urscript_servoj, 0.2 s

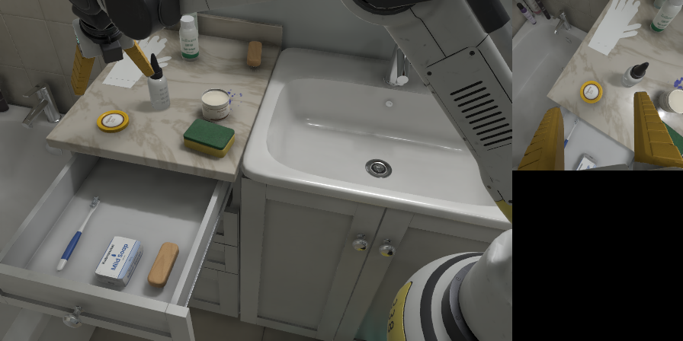R joints 18 49 112 -14 72 -147, 758 -299 275, 23 -31 -92, -76 -65 3, 111. Torso joints 99. Camera 336 342 788, 13 -67 -73, -97 -22 3
servoj([0.3152, 0.8500, 1.9496, -0.2387, 1.2492, -2.5585])
rq_move(0)
set_torso([0.099])

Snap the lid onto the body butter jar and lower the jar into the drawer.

servoj([0.3199, 0.9663, 1.9447, -0.1836, 1.2349, -2.6452])
